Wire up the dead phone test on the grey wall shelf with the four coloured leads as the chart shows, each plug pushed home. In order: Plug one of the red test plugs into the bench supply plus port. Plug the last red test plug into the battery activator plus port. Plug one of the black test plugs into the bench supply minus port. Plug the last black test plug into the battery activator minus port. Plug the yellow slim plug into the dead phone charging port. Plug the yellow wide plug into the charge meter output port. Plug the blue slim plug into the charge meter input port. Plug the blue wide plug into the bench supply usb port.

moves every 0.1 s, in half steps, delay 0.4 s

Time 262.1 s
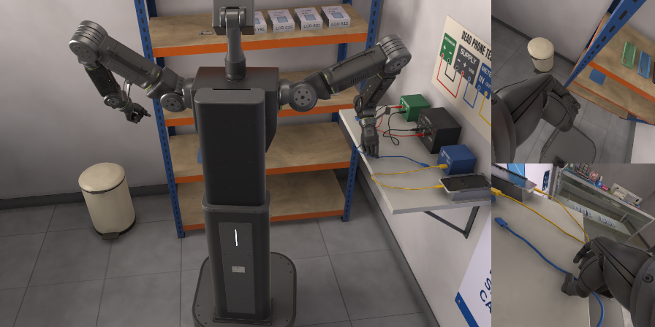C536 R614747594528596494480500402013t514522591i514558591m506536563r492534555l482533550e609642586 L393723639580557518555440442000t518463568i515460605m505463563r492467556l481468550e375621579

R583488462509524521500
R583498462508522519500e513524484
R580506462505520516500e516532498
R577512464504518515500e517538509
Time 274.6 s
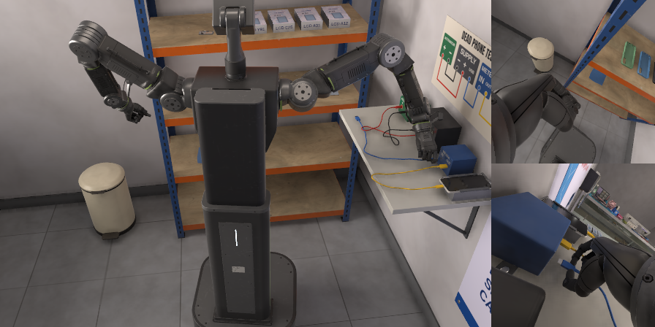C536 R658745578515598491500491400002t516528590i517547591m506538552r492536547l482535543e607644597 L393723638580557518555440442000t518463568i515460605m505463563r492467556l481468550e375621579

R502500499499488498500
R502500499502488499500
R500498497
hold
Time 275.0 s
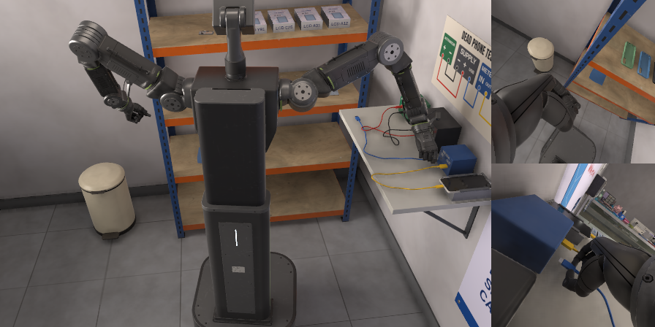C536 R658745578517598492508491401002t516528590i516547591m506538552r492536547l482535543e606643599 L393723638580557518555440442000t518463568i515460605m505463563r492467556l481468550e375621579

R499498498500498500500
hold
hold
R502500499503500500500
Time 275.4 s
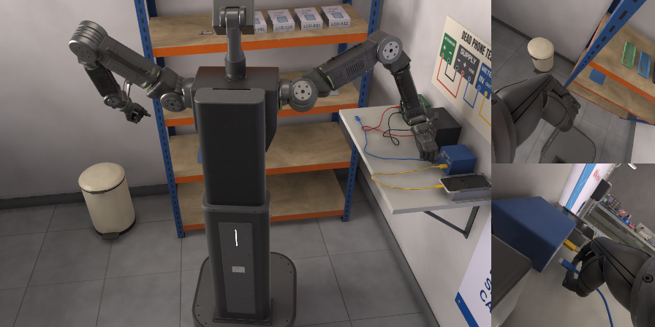C536 R658745578518598493514491401002t516528590i516547591m506538552r492536547l482535543e605642600 L393723638580557518555440442000t518463568i515460605m505463563r492467556l481468550e375621579

R506500498506500501500
R509500498508500501500
R509498498510500503500
R510498497
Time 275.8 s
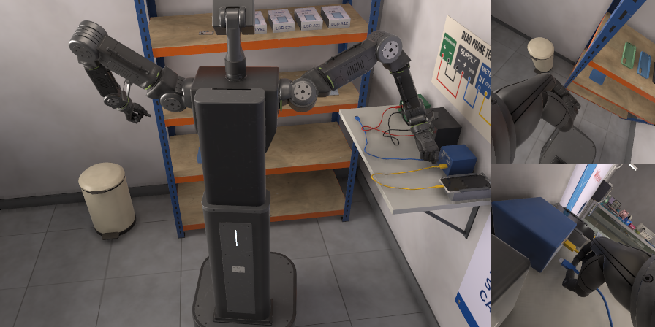C536 R658745578518598494515491402002t516528590i516547591m506538552r492536547l482535543e605642600 L393723638580557518555440442000t518463568i515460605m505463563r492467556l481468550e375621579

R512498498506500501500
R512500498
R511498501
hold
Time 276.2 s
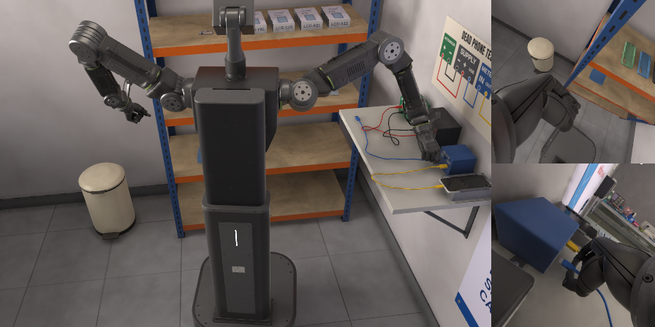C536 R660745578517599498515496401002t516528590i516547591m506538552r492536547l482535543e606642598 L393723638580557518555440442000t518463568i515460605m505463563r492467556l481468550e375621579

R506498501
hold
hold
R504500499t501510496i502492496
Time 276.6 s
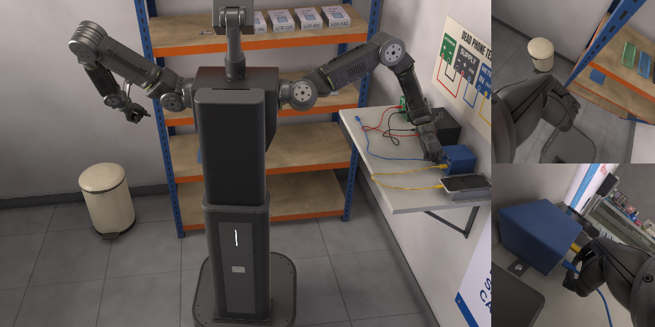C536 R662745578517599500515497401002t515528590i516547591m506538552r492536547l482535543e607642596 L393723638580557518555440442000t518463568i515460605m505463563r492467556l481468550e375621579

R507500499t502515492i503487492m500500501
R507500499500496500500i503486491
R506502498500490500500t503516492i502485490
R506502498500488497500
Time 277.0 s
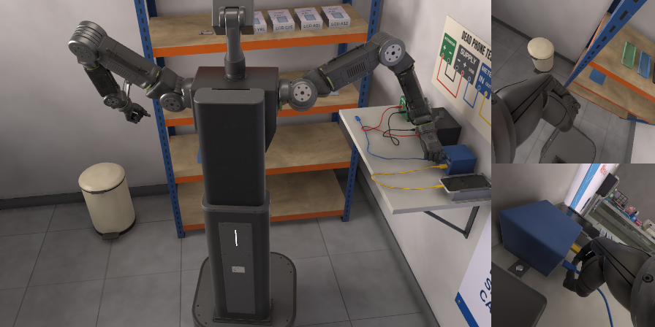C536 R662745578517599500515497401002t515528590i516547591m506538552r492536547l482535543e607642595 L393723638580557518555440442000t518463568i515460605m505463563r492467556l481468550e375621579

Rm500500499
R506500501502502496500
R505500503500514497500
R505500506500522497500
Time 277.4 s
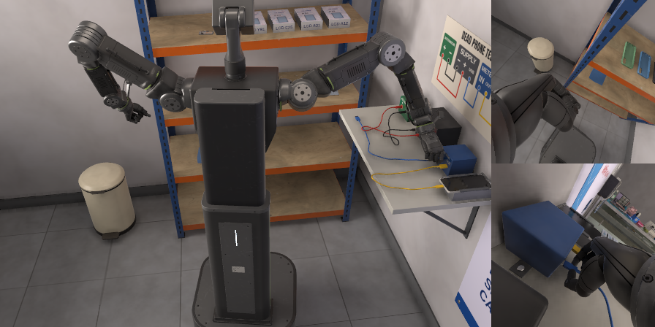C536 R662745578517598500518497402001t514529589i516547591m506538553r492536547l482535543e607642595 L393723638580557518555440442000t518463568i515460605m505463563r492467556l481468550e375621579

R505500506500524500500
R507500505500518500500
R507500502501508502500
R508500501500494503500
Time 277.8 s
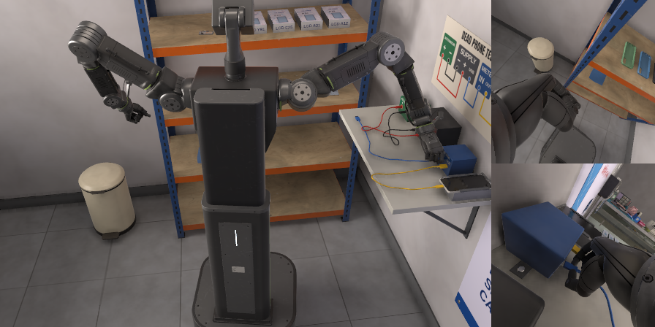C536 R663745578519598500515497401001t513530589i516547591m506538552r492536547l482535543e607642596 L392723638580557518555440442000t518463568i515460605m505463563r492467556l481468550e375621579

R508500501500484503500
hold
hold
R506502501501496502500t506515493
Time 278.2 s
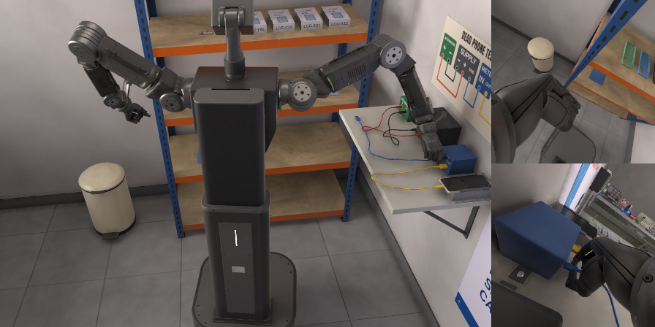C536 R663745578519598499506497400000t512530589i516548591m506538552r492536547l482535543e608644595 L392723638580557518555440442000t518463568i515460605m505463563r492467556l481468550e375621579

hold
hold
R507502502
R508502504500506497500t508521488i505480485
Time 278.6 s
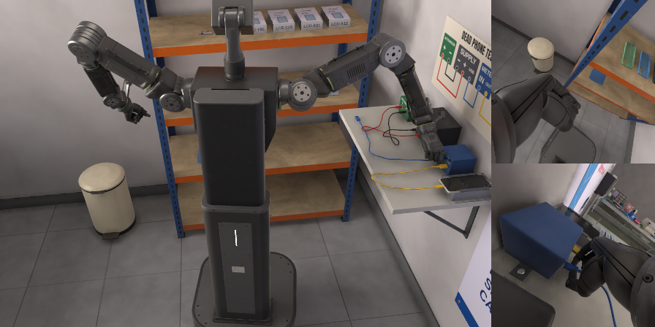C536 R663745578518598499513497401000t512530589i516548591m506538552r492536547l482535543e607643595 L392723638580557518555440442000t518463568i515460605m505463563r492467556l481468550e375621579

R507502505499514493500t508522486i505479483
R508502507500522490500i506478483
R508504507501526489500i506478483
R508504507503526490500e503516508
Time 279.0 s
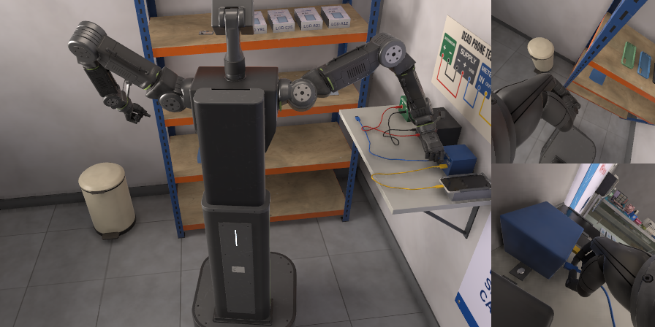C536 R663745578518598500513498401000t512530589i516548591m506538552r492536547l482535543e607643595 L392723638580557518555440442000t518463568i515460605m505463563r492467556l481468550e375621579

R509502505502526493500
hold
R511502501500504500500
R510500500500488503500
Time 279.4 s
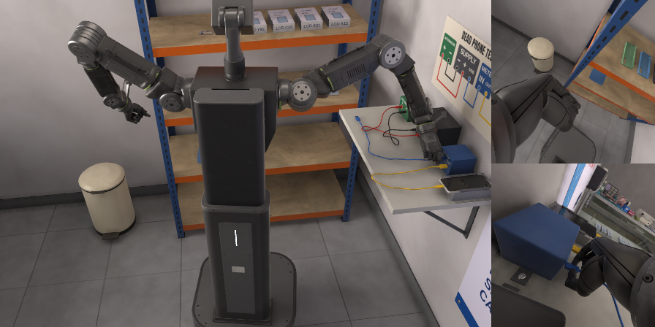C536 R663745579523597497500497400000t513530589i515548591m506538552r492536547l482535543e608644596 L392723638580557518555440442000t518463568i515460605m505463563r492467556l481468550e375621579

R510500497500476503500
R510500497500476503500
hold
R510502500500498500500
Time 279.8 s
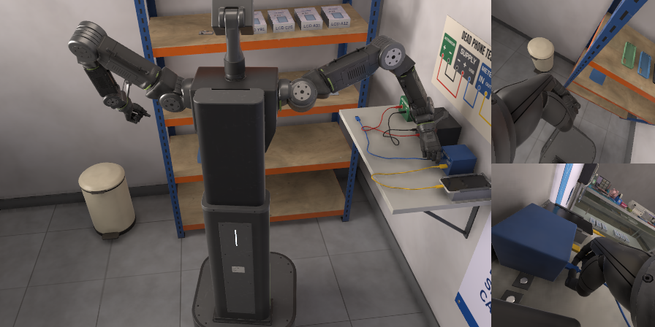C536 R663745579525597496492498400000t513530589i515548591m506538552r492536547l482535543e608646596 L392723638580557518555440442000t518463568i515460605m505463563r492467556l481468550e375621579

R510502503502510499500
R511502504502514499500
hold
R510502503500506500500
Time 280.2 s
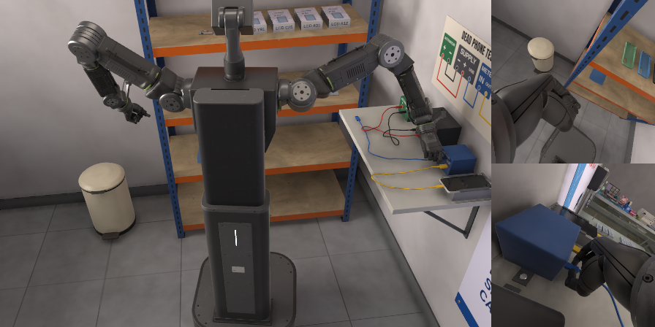C536 R663745579524597498503497400000t513530589i515548591m506538552r492536547l482535543e607645597 L392723638580557518555440442000t518463568i515460605m505463563r492467556l481468550e375621579

hold
hold
hold
R511502501500508500500
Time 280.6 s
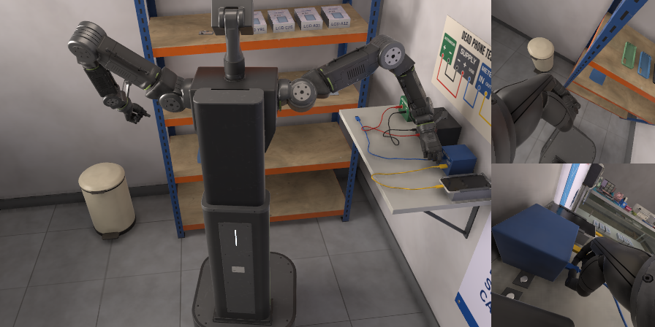C536 R664745579525597497497498400000t513530589i515548591m506538552r492536547l482535543e608645596 L392723638580557518555440442000t518463568i515460605m505463563r492467556l481468550e375621579

R512502503502514499500
R512502503500514497500
R514502502500506497500
R513502500500494500500
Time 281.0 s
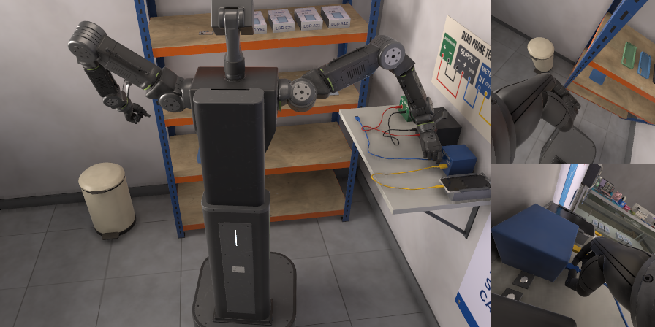C536 R664745579525597497496498400000t513530589i515548591m506538552r492536547l482535543e608646596 L392723638580557518555440442000t518463568i515460605m505463563r492467556l481468550e375621579

R513502497500482503500t508521487i506478482
R512502496498474504500
R512502496499472506500
R508500497499478506500
